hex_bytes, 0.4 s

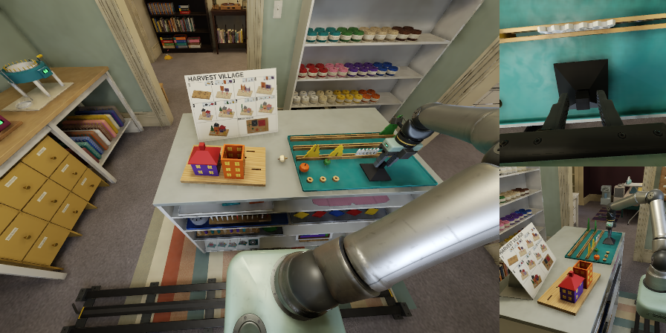R 538 519 428, 0 100 0, 100 0 6, 40. Base. Head -2 51. Camera 589, 0 78 62, 100 0 0

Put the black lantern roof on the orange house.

8018008008027E3802FFF800800800800800
